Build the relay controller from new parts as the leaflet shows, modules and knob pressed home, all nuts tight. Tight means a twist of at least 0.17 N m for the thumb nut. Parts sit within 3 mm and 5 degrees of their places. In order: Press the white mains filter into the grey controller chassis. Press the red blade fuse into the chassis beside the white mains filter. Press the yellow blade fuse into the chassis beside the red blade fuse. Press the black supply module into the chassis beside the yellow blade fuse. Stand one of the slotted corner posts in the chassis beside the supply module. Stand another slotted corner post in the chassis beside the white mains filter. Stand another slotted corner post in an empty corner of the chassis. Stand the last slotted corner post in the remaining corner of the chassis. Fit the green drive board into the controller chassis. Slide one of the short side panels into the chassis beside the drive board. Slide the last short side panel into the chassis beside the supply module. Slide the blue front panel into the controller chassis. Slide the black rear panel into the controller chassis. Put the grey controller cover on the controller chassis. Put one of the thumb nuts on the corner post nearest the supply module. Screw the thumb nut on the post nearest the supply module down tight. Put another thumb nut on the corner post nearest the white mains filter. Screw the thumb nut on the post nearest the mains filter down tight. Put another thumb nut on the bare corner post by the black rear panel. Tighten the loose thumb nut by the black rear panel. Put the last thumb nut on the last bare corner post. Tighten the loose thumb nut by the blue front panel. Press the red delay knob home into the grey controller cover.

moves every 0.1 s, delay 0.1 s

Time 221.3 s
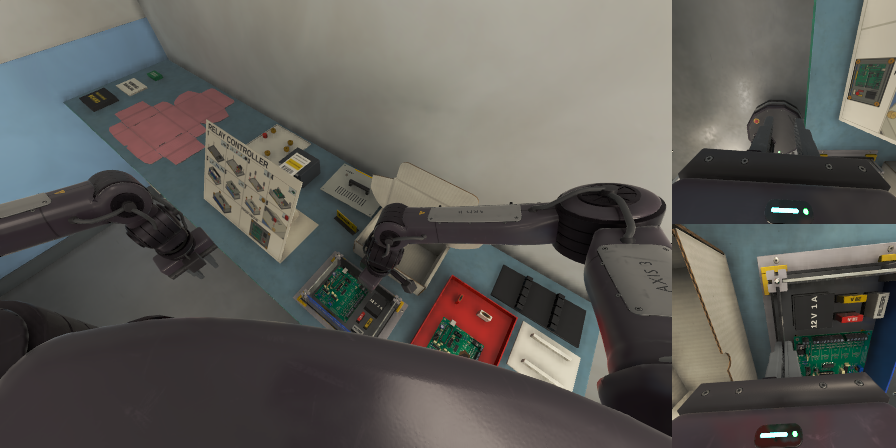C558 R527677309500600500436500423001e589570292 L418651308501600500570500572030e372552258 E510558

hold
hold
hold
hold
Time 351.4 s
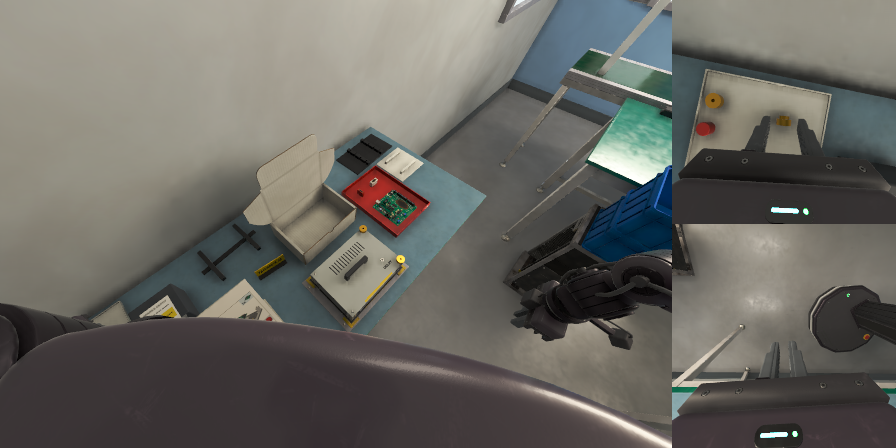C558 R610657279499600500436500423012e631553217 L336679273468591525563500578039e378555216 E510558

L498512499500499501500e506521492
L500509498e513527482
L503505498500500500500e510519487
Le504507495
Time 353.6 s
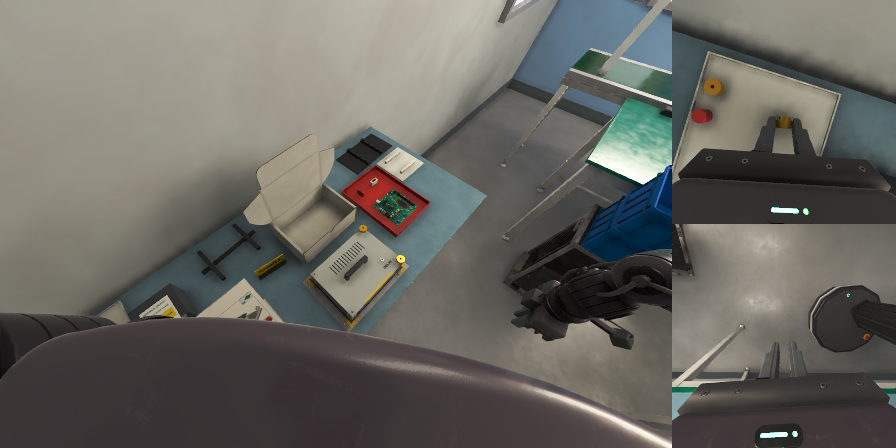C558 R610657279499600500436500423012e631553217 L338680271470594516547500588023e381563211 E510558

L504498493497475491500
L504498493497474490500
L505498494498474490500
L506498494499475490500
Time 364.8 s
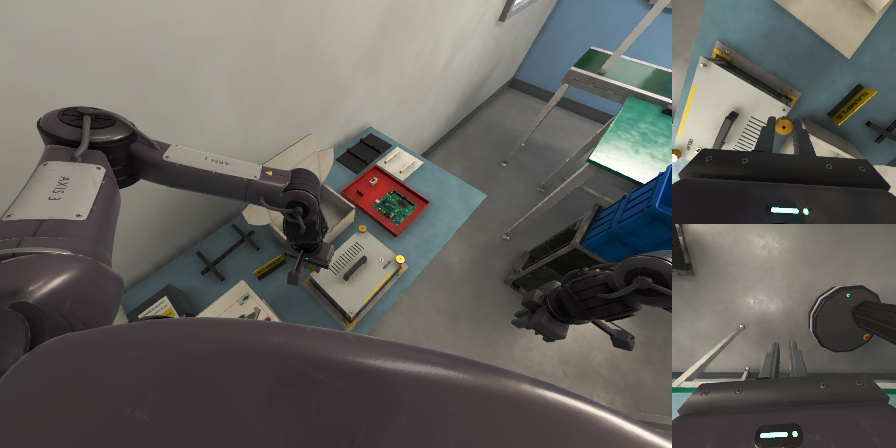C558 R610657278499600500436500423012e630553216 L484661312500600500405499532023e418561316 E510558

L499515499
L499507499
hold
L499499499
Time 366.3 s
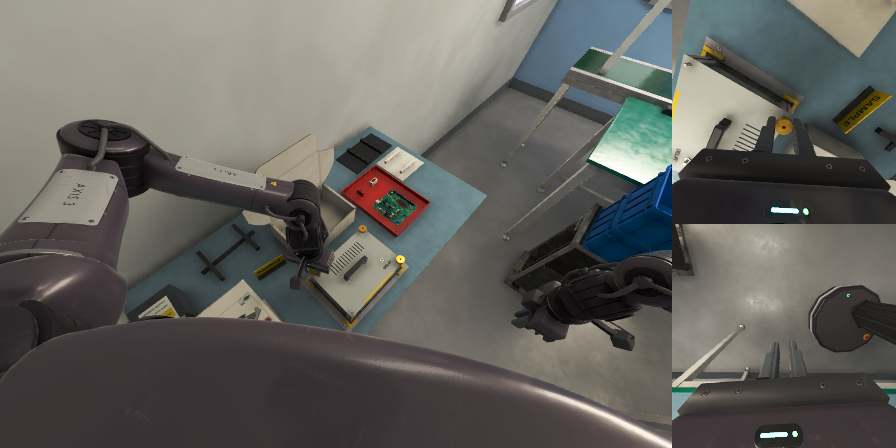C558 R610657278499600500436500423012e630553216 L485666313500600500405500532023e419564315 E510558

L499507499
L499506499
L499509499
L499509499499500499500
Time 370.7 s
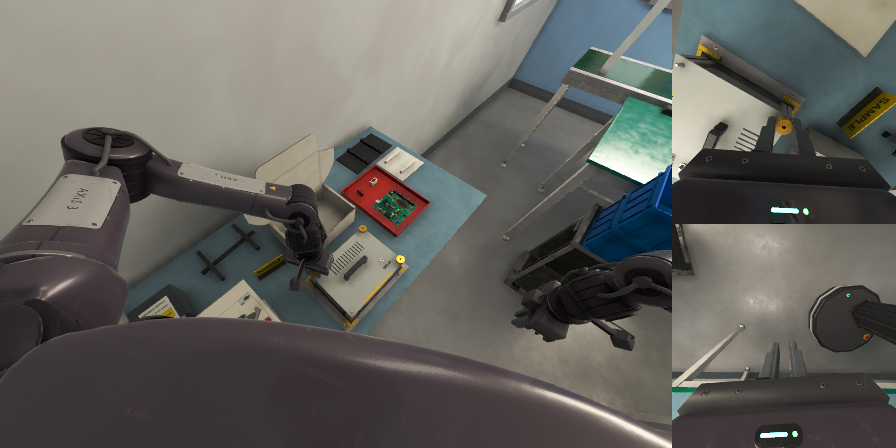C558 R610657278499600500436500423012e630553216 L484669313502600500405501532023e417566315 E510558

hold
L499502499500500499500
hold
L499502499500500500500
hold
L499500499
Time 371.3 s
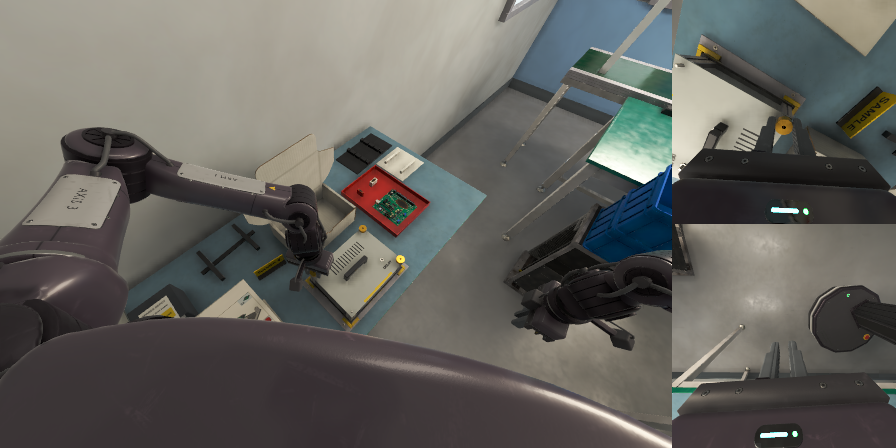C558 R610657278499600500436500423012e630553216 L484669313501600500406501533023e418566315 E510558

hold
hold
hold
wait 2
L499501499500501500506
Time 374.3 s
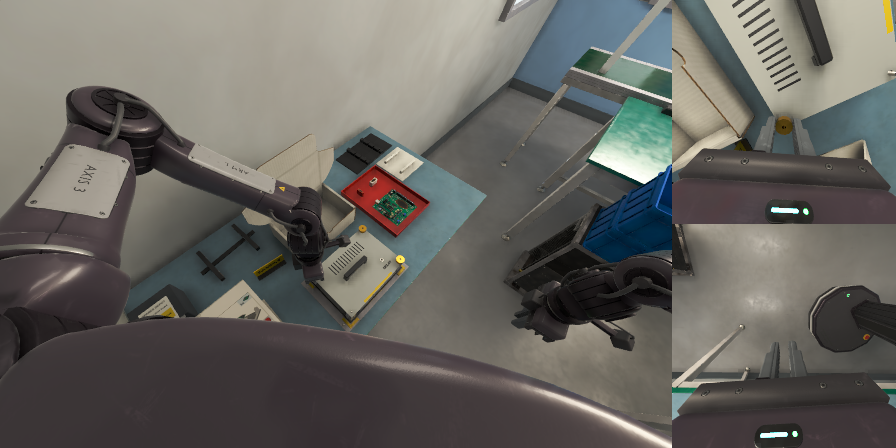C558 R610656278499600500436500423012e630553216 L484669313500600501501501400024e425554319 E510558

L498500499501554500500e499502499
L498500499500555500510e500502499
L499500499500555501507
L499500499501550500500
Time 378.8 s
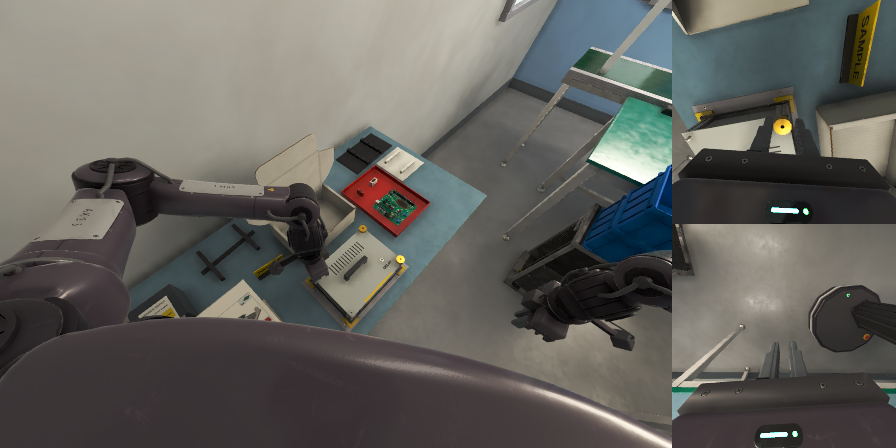C558 R610657278499600500436500423012e630553216 L484670313500600500436500577031e415577310 E510558

L499500499500449500500e497508496
L499500499500453500500
L499499499500469500500
L499500499500490500500
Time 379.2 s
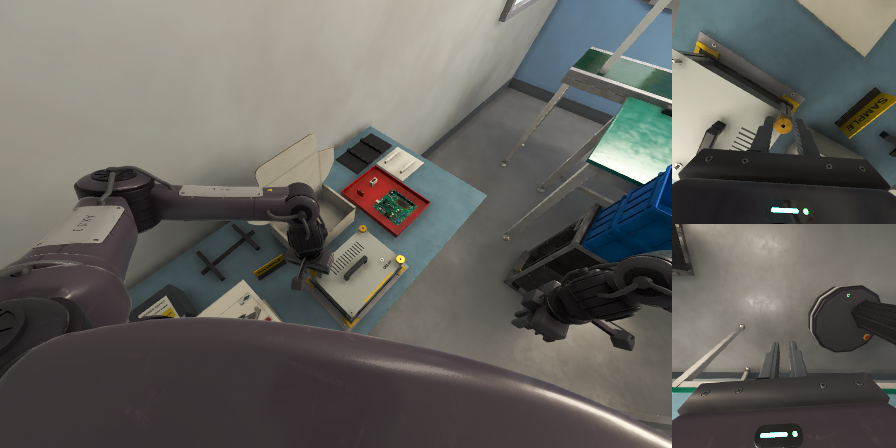C558 R610657278499600500436500423012e630553216 L484670313500600500403500522024e414580308 E510558

L498499500501519500500
L498499500501543500500e502491505
L498499500500553500495
L498499500500555500500
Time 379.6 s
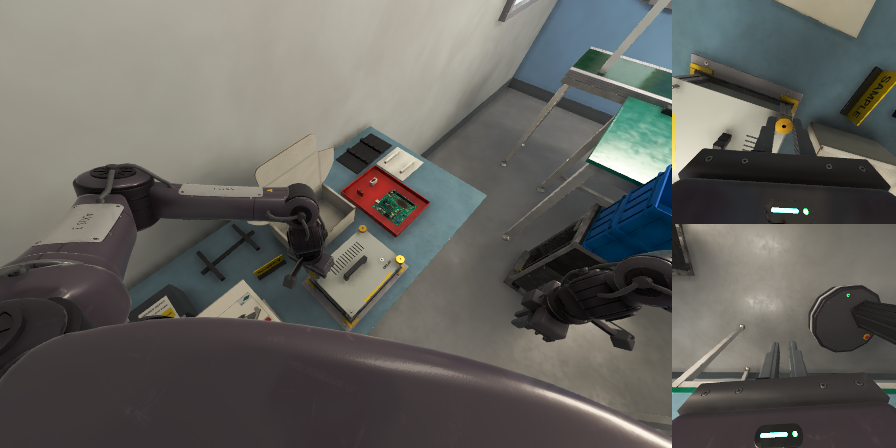C558 R610657278499600500436500423012e630553216 L484670313500600500426500567024e414577310 E510558

L498499500500555500500e504489506
L498499500500555500500
L497499500500556500500
L497499500500555500500e505489506
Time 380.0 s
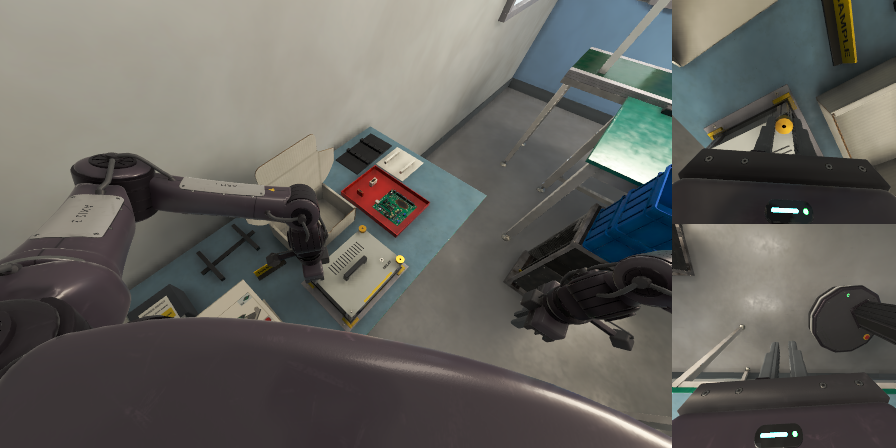C558 R610657278499600500436500423012e630553216 L484670313500600500500500600024e415573312 E510558

L497499501500555500500
L497499501500555500500
L498499501501555500500e508486507
L498499501501555500500
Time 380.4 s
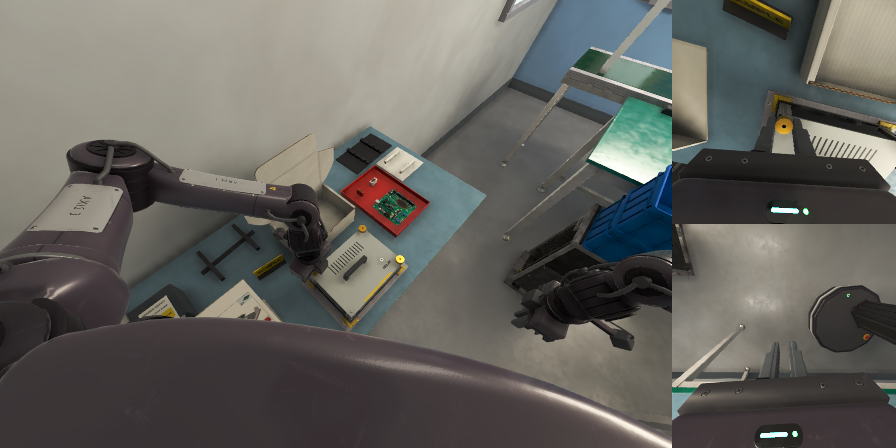C558 R610657278499600500436500423012e630553216 L484670313500600499574500567024e417568314 E510558

L498499502501555500500
L498499502501555500500
L498499502501555500500
L498499502501555500500e510485506
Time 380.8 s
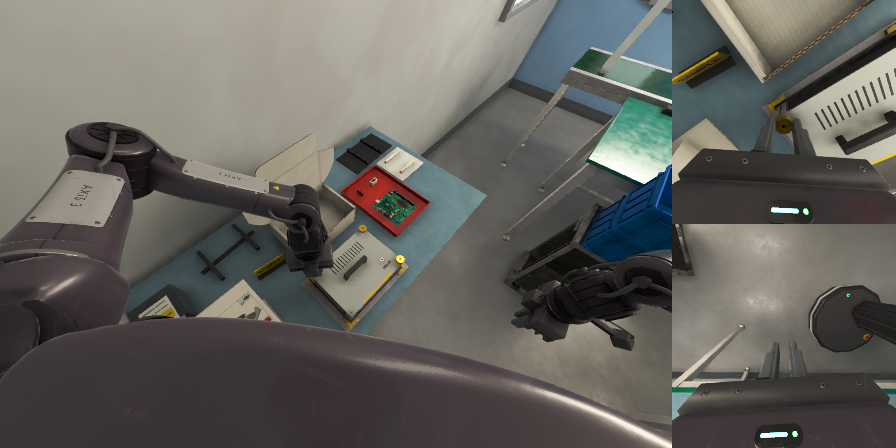C558 R610657279499600500436500423012e630553216 L484670313500600499600500491024e420563316 E510558

L499499502501556500500
L499499502501555500500
L499499502501555499500
L500499502501555499500
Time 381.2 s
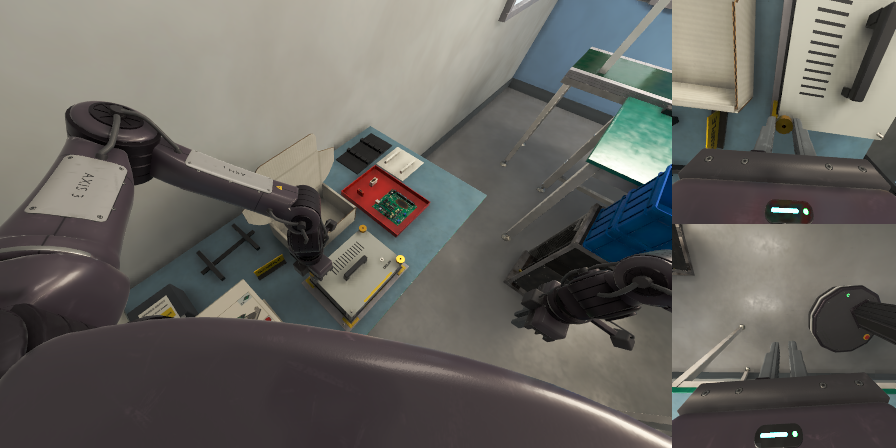C558 R610657279499600500436500423012e630553216 L484670313500600500560500420024e423557318 E510558

L500499501500555500500
L500499501500555500500e506494502
L500499501500555499500e499502499
L500499501500555499500
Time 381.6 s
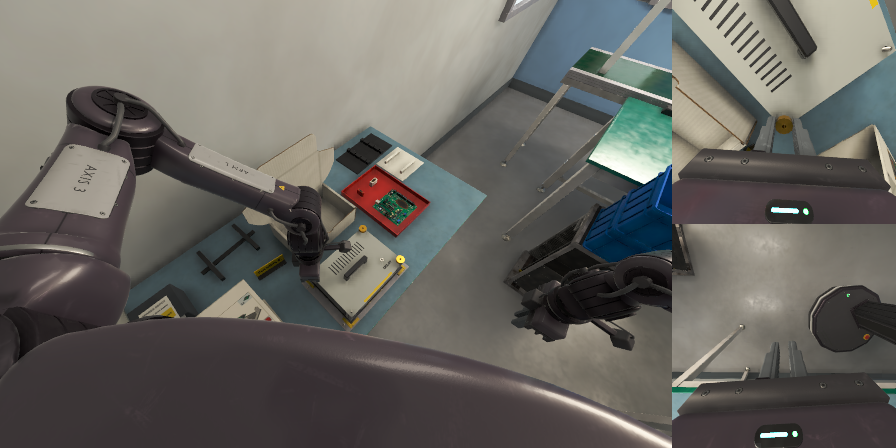C558 R610657278499600500436500423012e630553216 L484670313499600500481500402024e425555319 E510558

L500499500500555499500e501499500
L500499500500555500510e500499501
L500499500500555500507
L500499500500551499500
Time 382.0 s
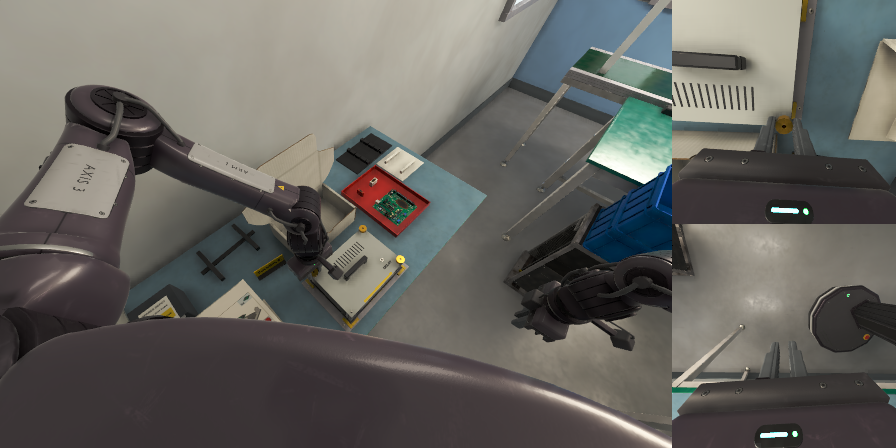C558 R610656278499600500436500423012e630553216 L484670313500600500414500448024e427553319 E510558

L499499500500531499500
L499499499500511500500
hold
hold
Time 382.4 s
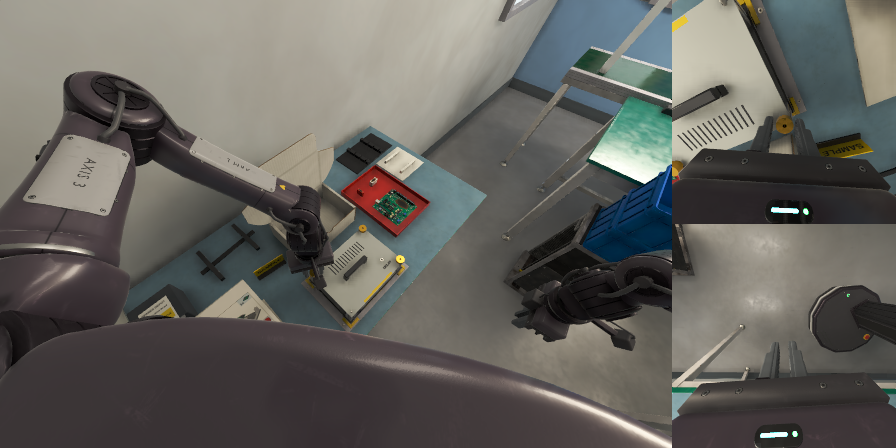C558 R610656278499600500436500423012e630553216 L484669313500600500403500474031e428551320 E510558

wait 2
L499499499500477500500
L499499500500454500500
L499500500501446500500
L499500499501446500500
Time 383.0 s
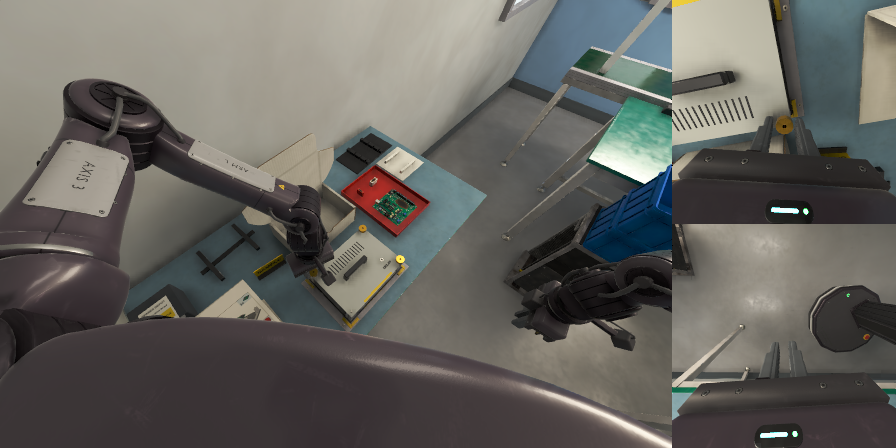C558 R610656278499600500436500423012e630553216 L484669313500600500424500435031e425555319 E510558

L499500499500446500500
L499499499500446500500
L499499500500446500500e494509497
L499500500500446500500
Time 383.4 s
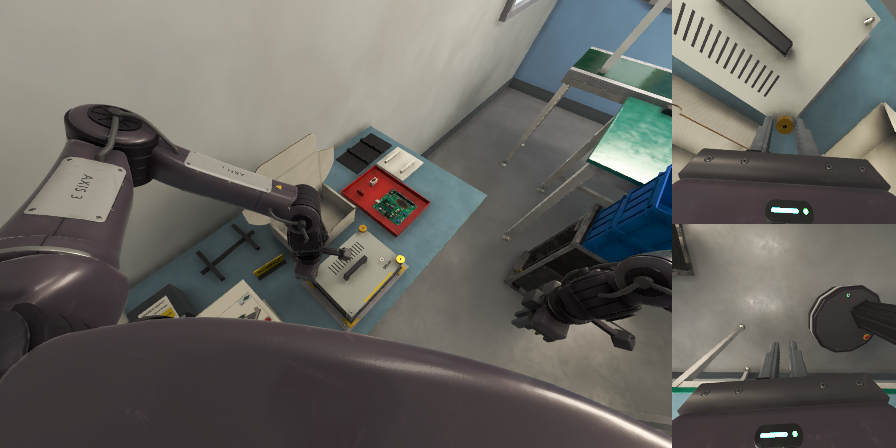C558 R610656278499600500436500423012e630553216 L484669313499600500497500400031e421561317 E510558

L499500499501446500500
L499500499501447500500
L499499499500446499500
L499499499500446500500
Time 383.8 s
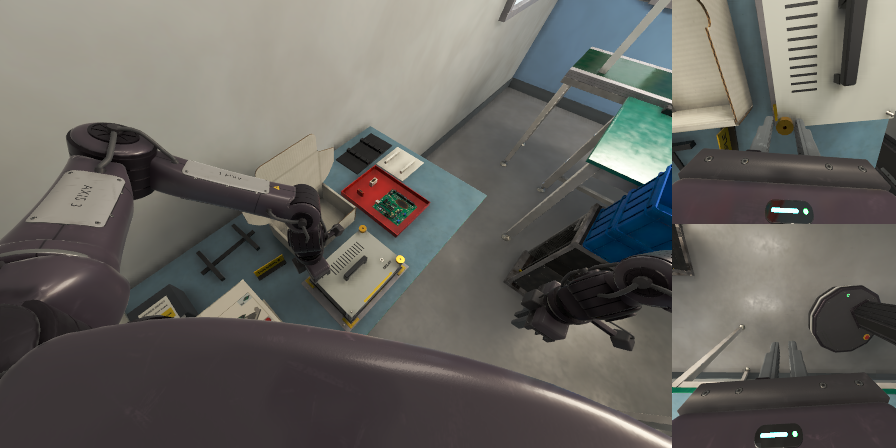C558 R610657278499600500436499423012e630553216 L484670313500600500571500430031e418567314 E510558

L499500499500446500500
L499500499500446500500e499508497
L499500499500446500500
L500499500501447500500
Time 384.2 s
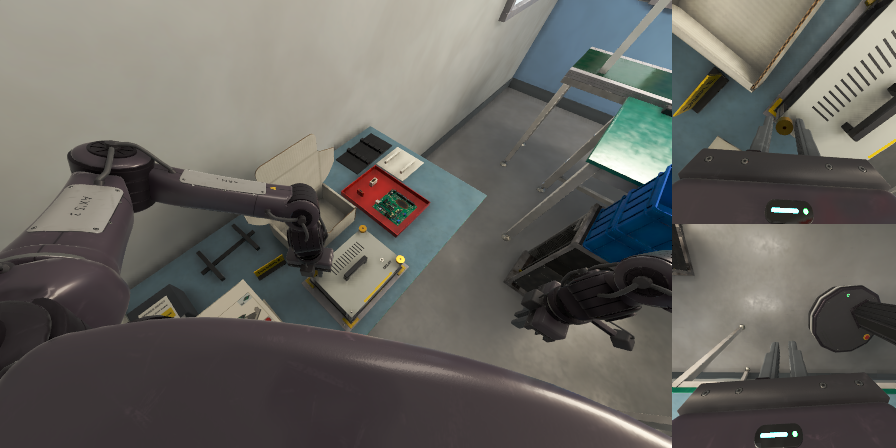C558 R610657278499600500436500423012e630553216 L484670313500600500600500505031e416571313 E510558

L498500499500446500500
L499500499500446500500
L499500499500446500500
L499499499500446500500e500505498
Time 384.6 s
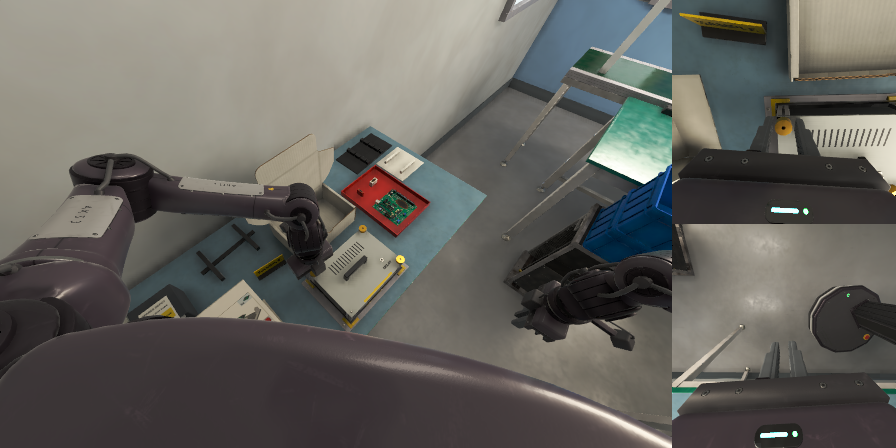C558 R610657278499600500436500423012e630553216 L484670313500600500564500577031e415576310 E510558

L498499499500446500500e502497502
L500499500500446500500
L499500499500446500500e500504498
L498500499500446500500e501498501
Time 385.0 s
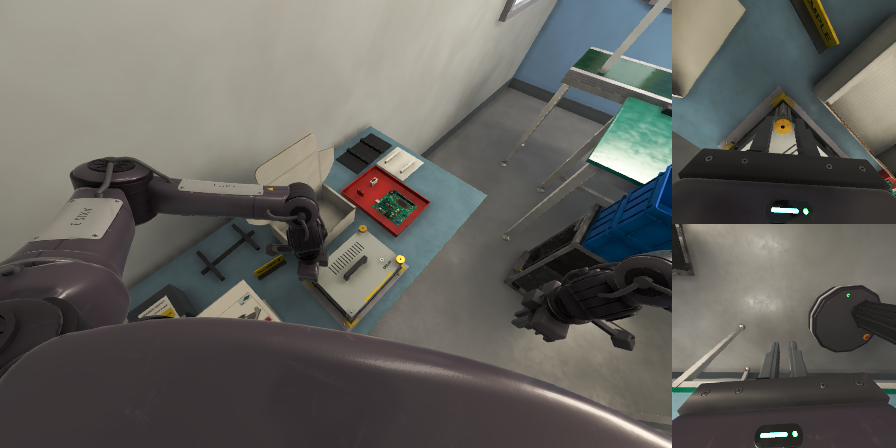C558 R610656278499600500436500423012e630553216 L484669313500600500487500599031e414577310 E510558

L499499500500446500500
L500500499500446500490e501504499
L499500499500446500500
L499500499500450500500e499504498
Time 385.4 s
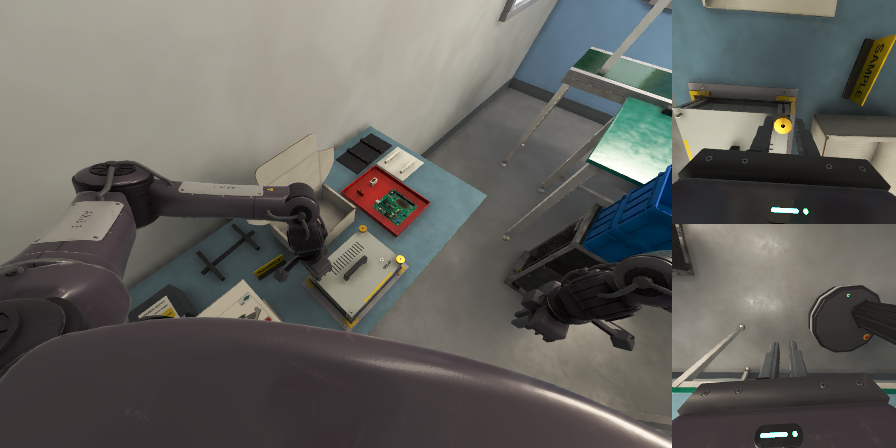C558 R610657278499600500436500423012e630553216 L484670313500600500418500557030e414578309 E510558

L498500499500467500500
L498500499500490500500
L498500499500519500495
L499500499500543500500
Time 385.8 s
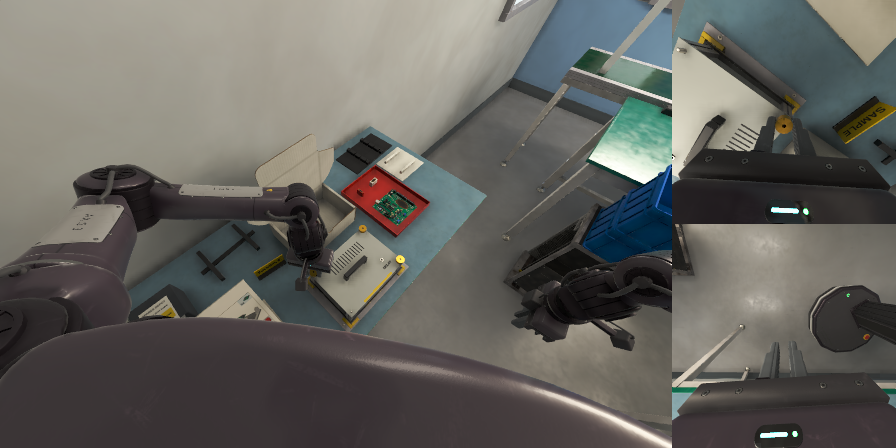C558 R610657278499600500436500423012e630553216 L484670313500600500404500526024e414578309 E510558

L498500499500553500500
L498500499500555500500e503489506
L498500500500555500500
L498500500500555500500
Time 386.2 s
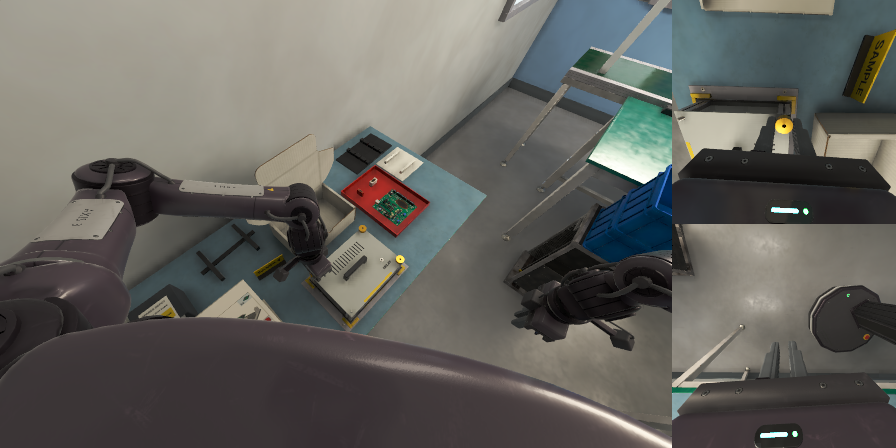C558 R610657278499600500436500423012e630553216 L484670313500600500451500587024e415574311 E510558

L498499500500554500500e504489506
L497499500500554500500
L497499501500555500500
L497499501500555500500e506488506
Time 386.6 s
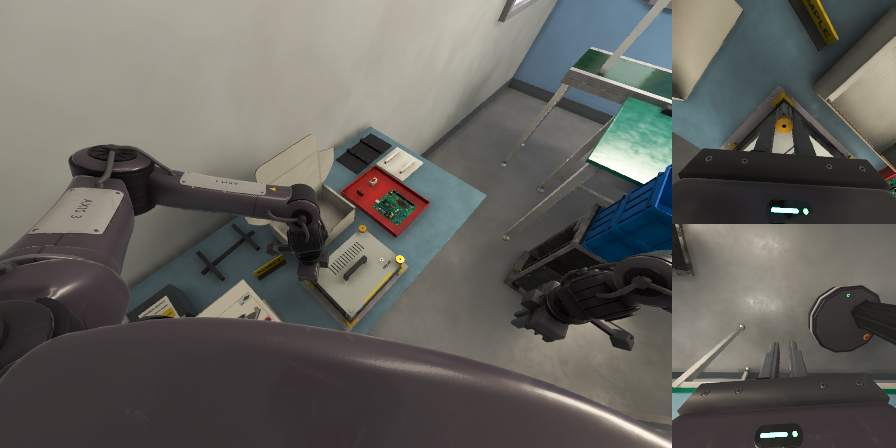C558 R610657278499600500436499423012e630553216 L484670313500600499531500595024e416570313 E510558

L498499501501554500500
L498499501501554500500
L498499502501555500500e508486506
L498499502501555500500
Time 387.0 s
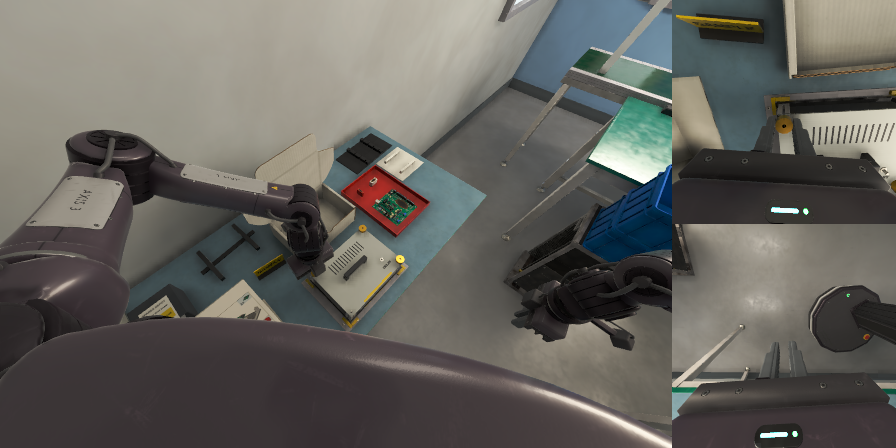C558 R610657279499600500436500423012e630553216 L484670313500600499591500541024e419565316 E510558

L498499502501554500500
L499499502501554500500
L499499502501555499500e510485505
L499499502501555499500
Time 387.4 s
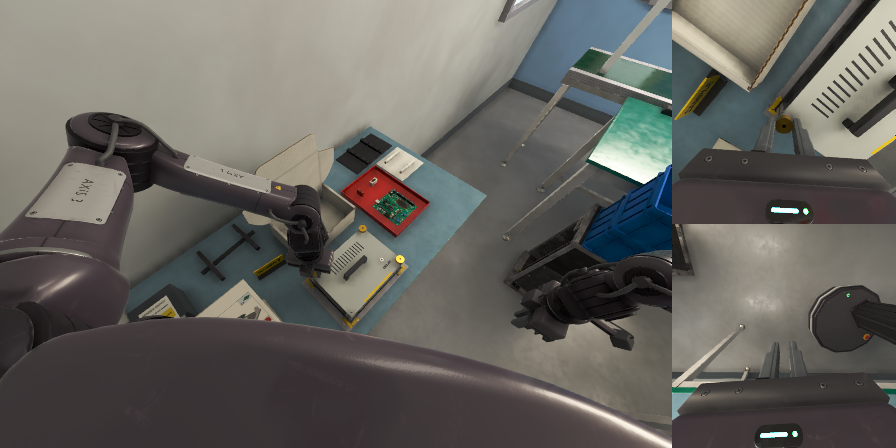C558 R610657279499600500436500423012e630553216 L484670313499600499592500460024e422559318 E510558

L499499502501554500500
L500499502501554500500e507491503
L500499501500555500500e505495502
L500499501500555499500e502499500
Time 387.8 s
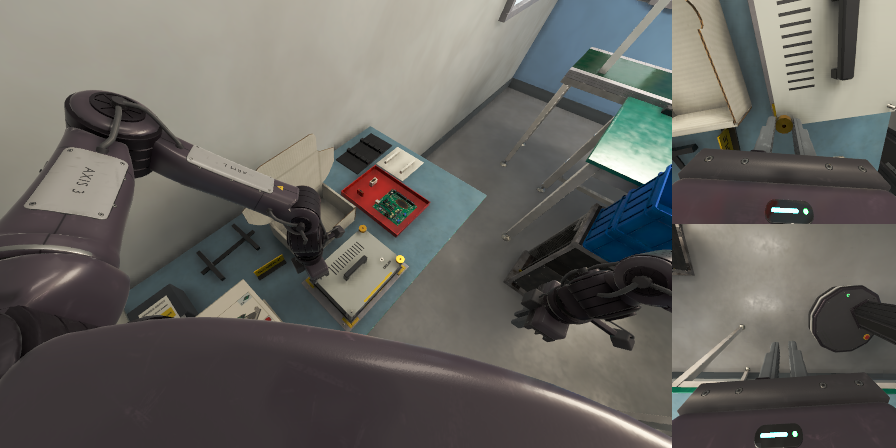C558 R610657278499600500436500423012e630553216 L484670313499600500532500405024e425555319 E510558

L500499501500555499500e501499500
L500499501500554499500e499500500
L500499500500554500500
L500499500501554500510
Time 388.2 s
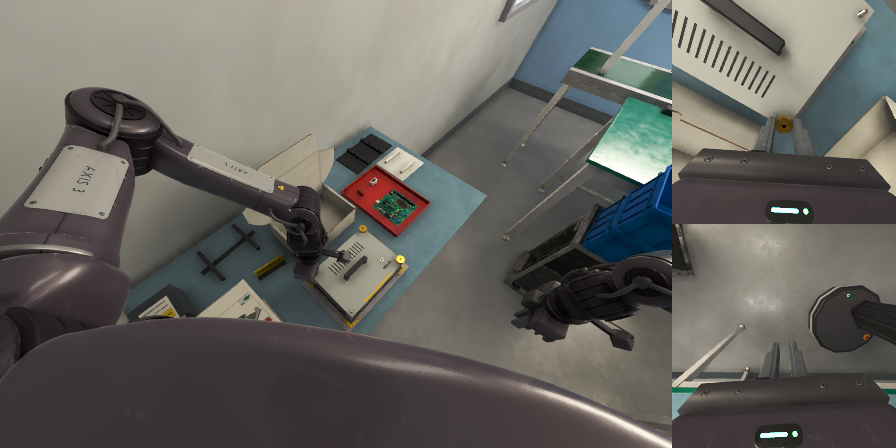C558 R610656278499600500436500423012e630553216 L484669313500600500451500413024e426554319 E510558

L500499500500555499507
L500499500500551500500
L499499500500531500500
L499499499500511500500
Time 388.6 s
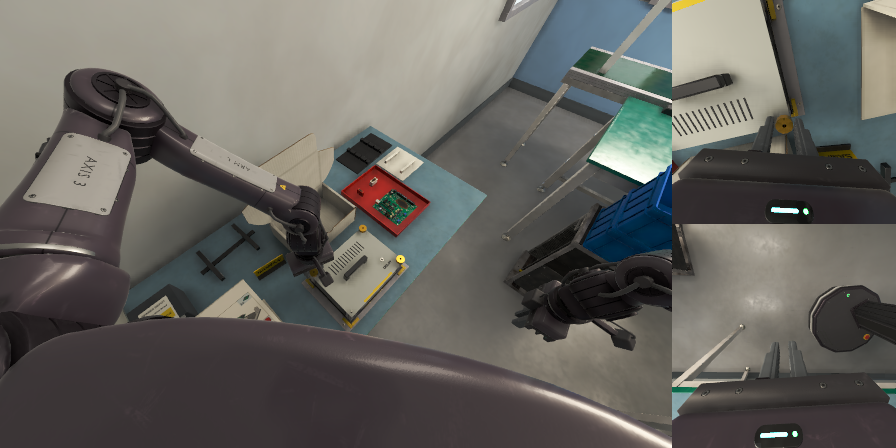C558 R610656278499600500436500423012e630553216 L484669313500600500404500471033e430549320 E510558

hold
hold
hold
hold
L499500499500492500500
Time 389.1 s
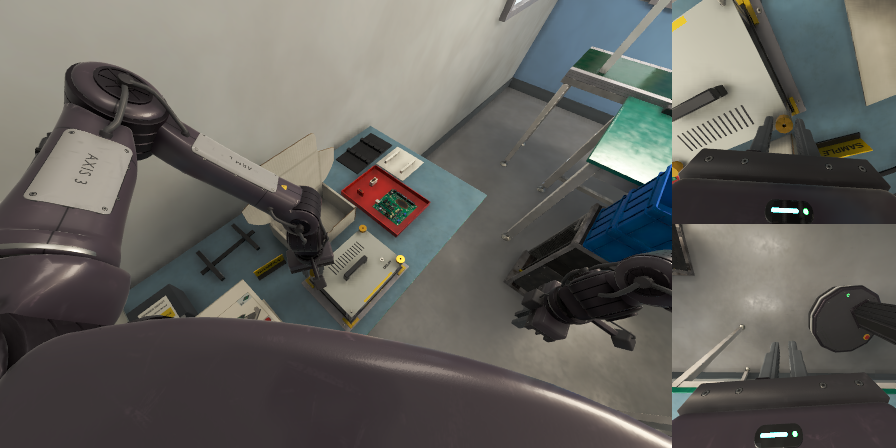C558 R610656278499600500436500423012e630553215 L484669313500600500403500475031e430548320 E510558

L499501499500482500500
L498501499500467499500
L499500499500454499500
L498499499500449500500
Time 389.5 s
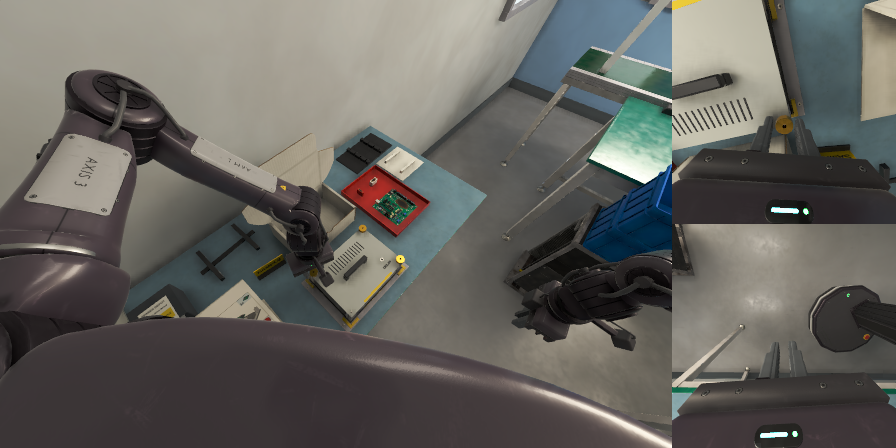C558 R610656278499600500436499423012e630553215 L484670313500600500420500441031e426553319 E510558

L499499499500448500500
L499500499500447500500
L499500499500447500500
L499500499500448500500
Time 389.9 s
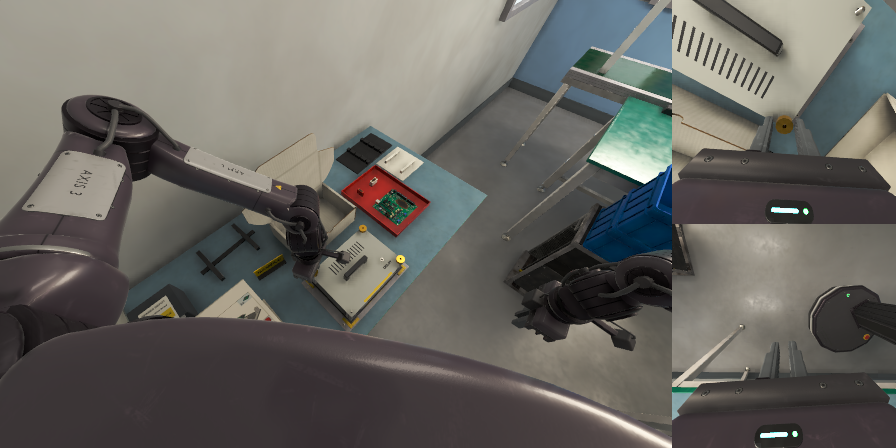C558 R610656278499600500436500423012e630553215 L484670313500600500487500401031e422559317 E510558

L499500500500448500500
L499499500500447500500
L499499499501447500500e499509497
L499500499500448501500
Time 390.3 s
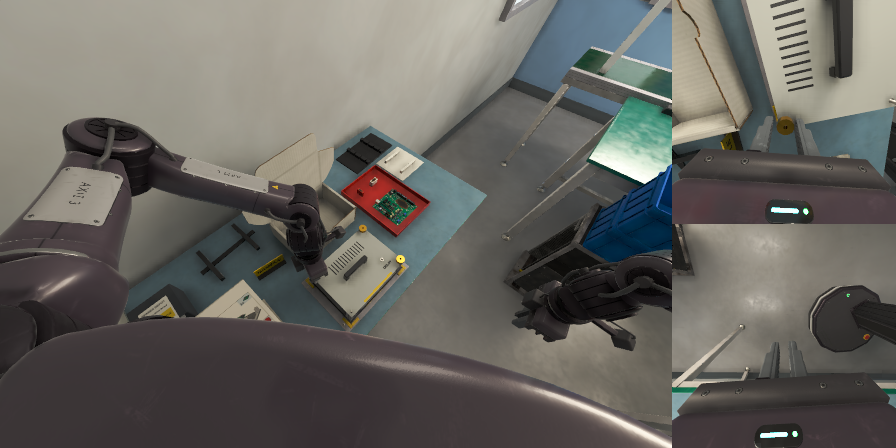C558 R610656278499600500436500423012e630553216 L484669313500600500563500422031e419564315 E510558

L500500499500448500500
L499500499500447500500
L498499499500448500500
L499499499500448500500
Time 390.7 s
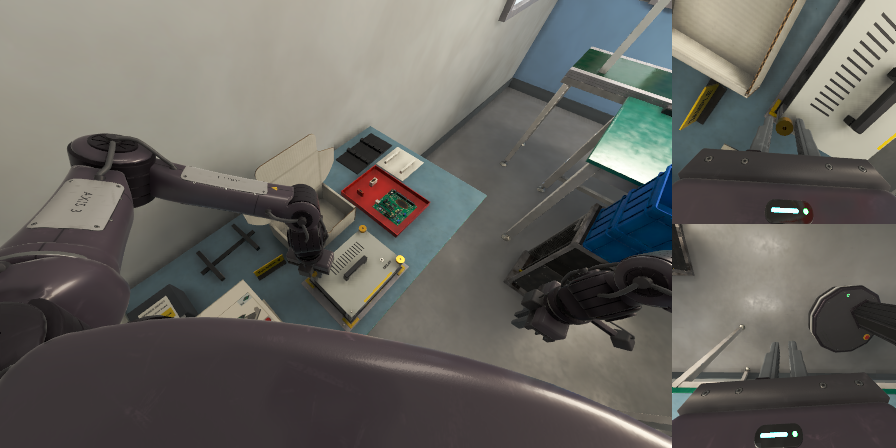C558 R610657278499600500436499423012e630553216 L484670313500600499600500491031e417570313 E510558

L499500499500447500500
L499500499500447500500e499507497
L499500499500448500500
L500499500501448500500
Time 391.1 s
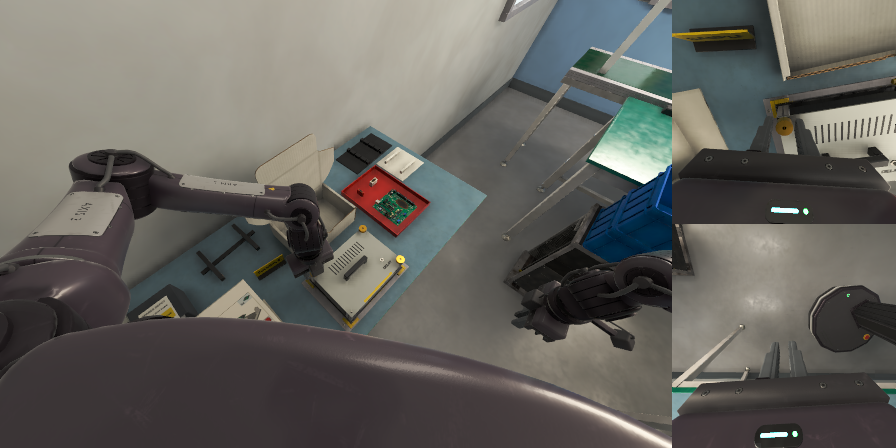C558 R610657278499600500436500423012e630553216 L484670313500600499576500565031e415574311 E510558

L499500499500448500500
L499500499500447500500e499506497
L498500499500447500500e502499501
L499499499500448500500
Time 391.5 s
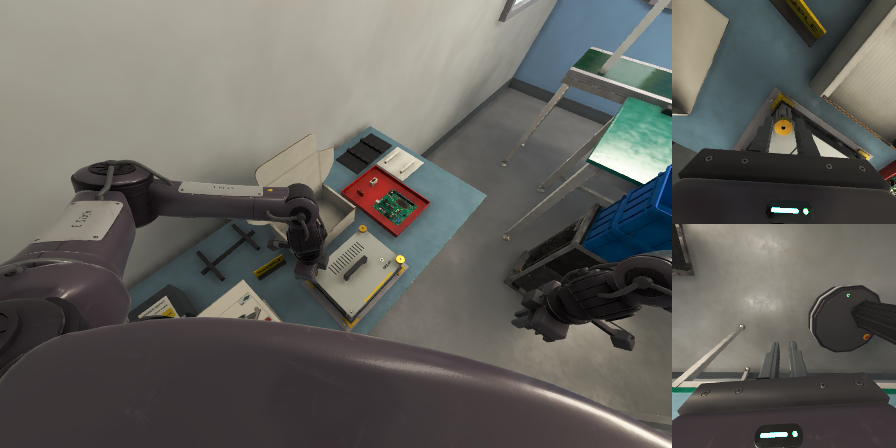C558 R610657278499600500436500423012e630553216 L484670313500600500505500600031e414576310 E510558

L499499499500448500500e500503499
L499499499500447500500e501498501
L499500500500447500490
L499500500500448500500e499506497
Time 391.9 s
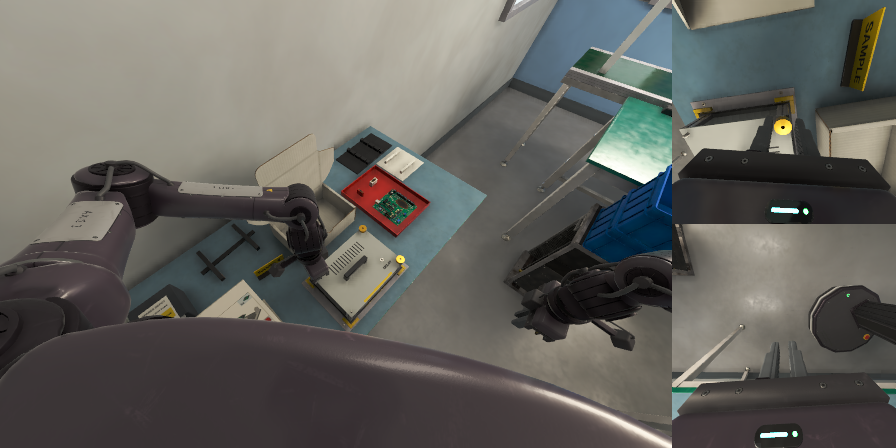C558 R610657278499600500436500423012e630553216 L484670313500600500432500573031e414577309 E510558

L499500499500451500500
L499499499500468500500
L499500498500490500500
L498499499500519500500
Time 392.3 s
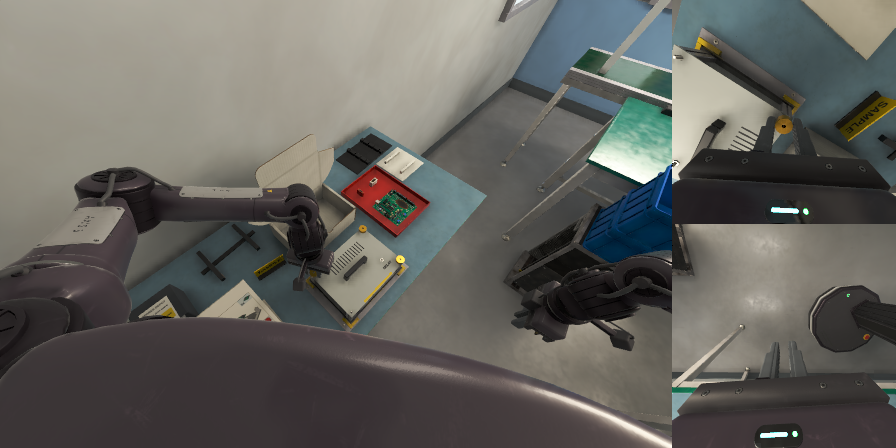C558 R610657278499600500436499423012e630553216 L484670313500600500403500524024e414580308 E510558

L498499499500543500500e502491506
L498499499500553500495
L498499499500555500500
L497499499500556500500e504489506
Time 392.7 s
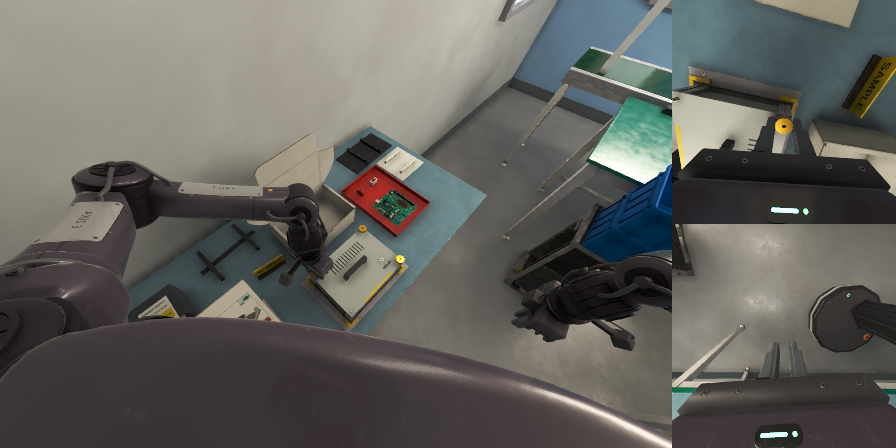C558 R610656278499600500436500423012e630553216 L484670313500600500435500576024e414576310 E510558

L497499500500556500500
L497499500500555500500
L497499500500555500500e506488506
L497499500501556500500
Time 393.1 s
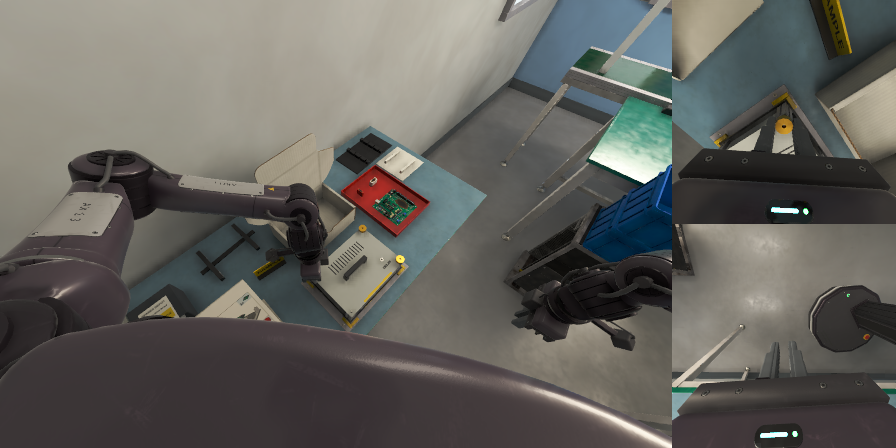C558 R610656278499600500436500423012e630553216 L484670313501600499512501599024e416571312 E510558

L497499501501555500500
L497499501501555501500
L498499501501555501500e509488507
L498499501501555500500
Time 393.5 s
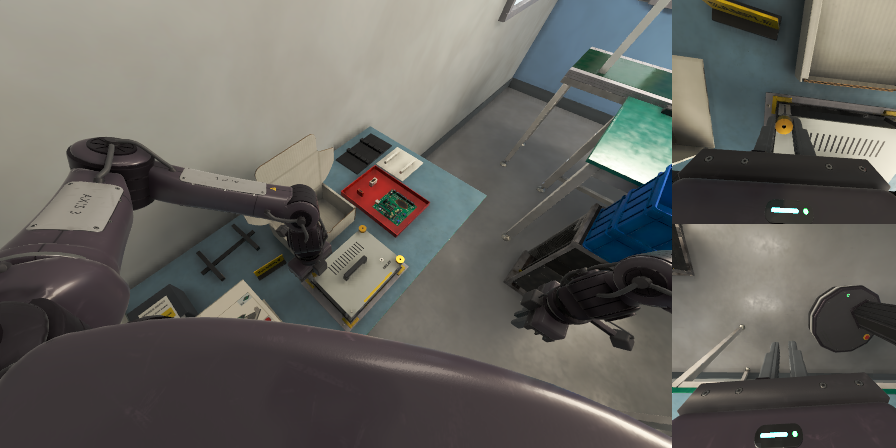C558 R610657278499600500436500423012e630553216 L484670313500600499582500558024e418567315 E510558

L498499501500556500500e508484507
L498499501500556500500
L498499501501555500500
L498499501501555500500
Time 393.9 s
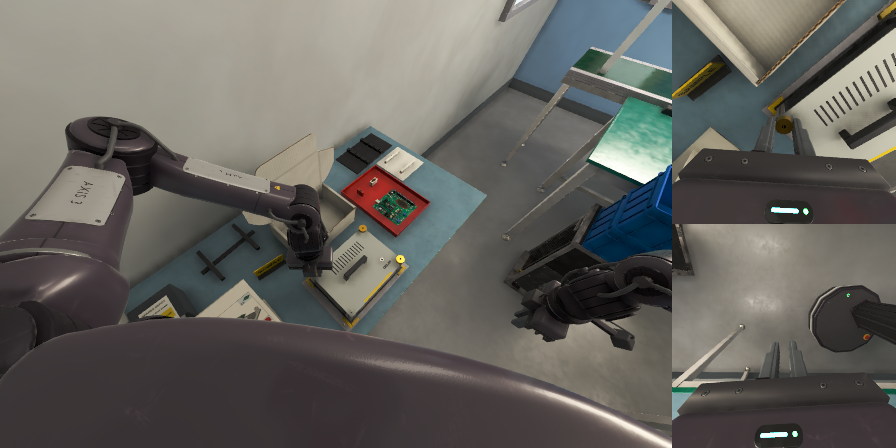C558 R610656278499600500436500423012e630553216 L484670313500600499598500478024e421561317 E510558

L498499501501556500500
L499499501501555500500e511485505
L499499501500555500500
L499499501500555500500e505494502
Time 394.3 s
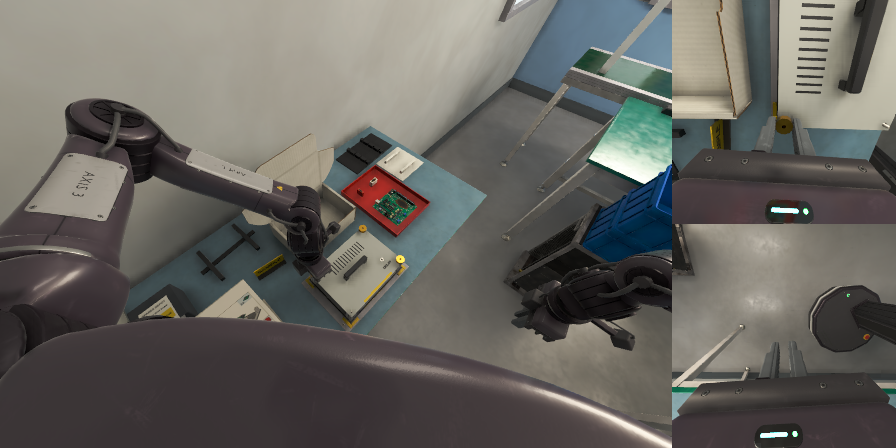C558 R610657278499600500436500423012e630553216 L484670313500600500550500413024e425556319 E510558

L499499501500555500500
L499499501500555499500e500498500
L499499501500555499500e499501499
L499499500500555500500e500501500
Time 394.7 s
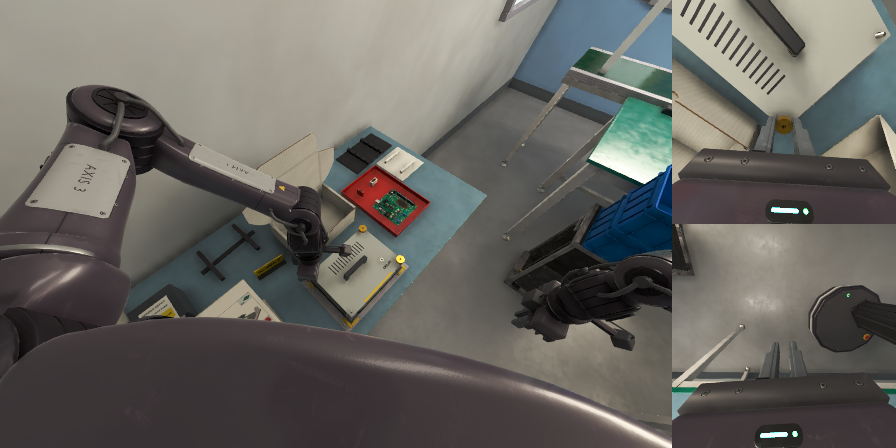C558 R610657278499600500436500423012e630553216 L484670313500600500469500405024e425555319 E510558

L499499500501555500510
L499499500500555500507
L499499500500551500500
L499499500500531500500
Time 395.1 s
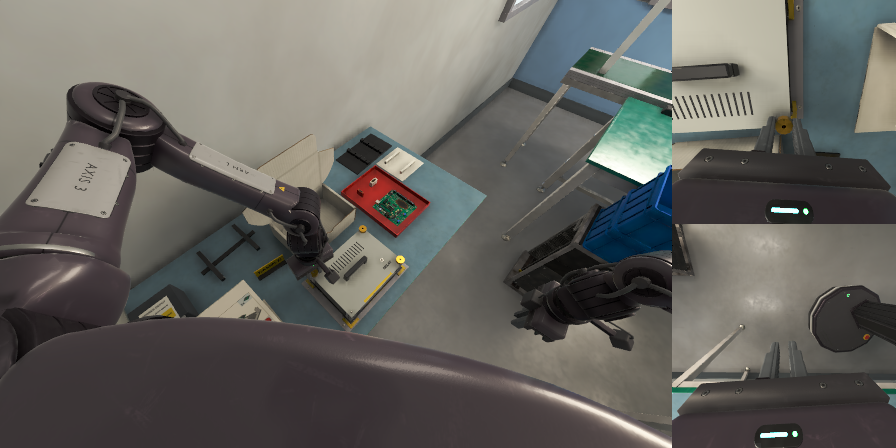C558 R610657278499600500436500423012e630553216 L484670313500600500409500459024e428551320 E510558

L499499500500511500500
hold
hold
hold
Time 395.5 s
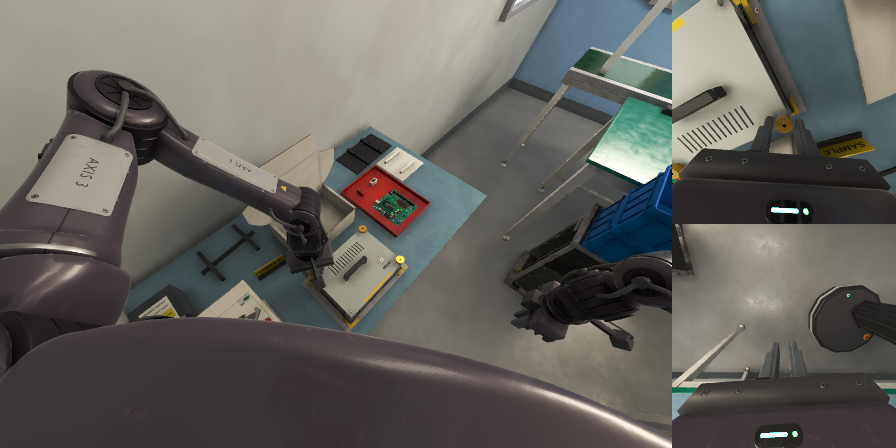C558 R610657278499600500436500423012e630553216 L484670313500600500403500476031e429551320 E510558

hold
L499499499500478500500
L499499499500456500500
L498500499501448500500
L498500499501448500500
